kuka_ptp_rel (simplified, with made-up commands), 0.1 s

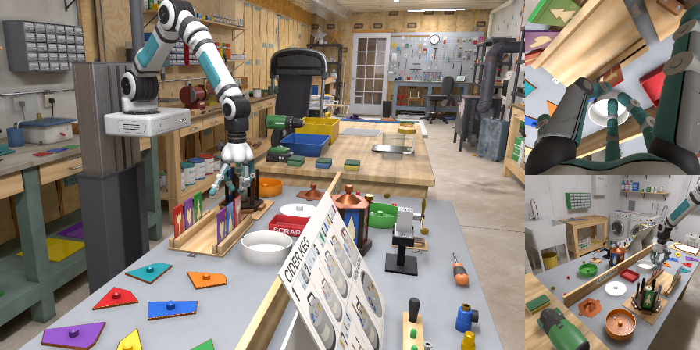R joints 26 42 98 1 40 -27, 560 -245 162, 0 1 -100, 100 1 0, 17, tips 0 -17 146, 112 -36 130, 10 13 147, -10 14 147, -112 -37 130. Torso joints 791. Base. Camera 1043 -1468 554, -30 92 -26, 95 31 1

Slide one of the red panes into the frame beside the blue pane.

PTP_REL {A1 0.06, A2 1.17, A3 -0.30, A4 0.02, A5 -0.88, A6 -0.09}
GRIP(17.4)
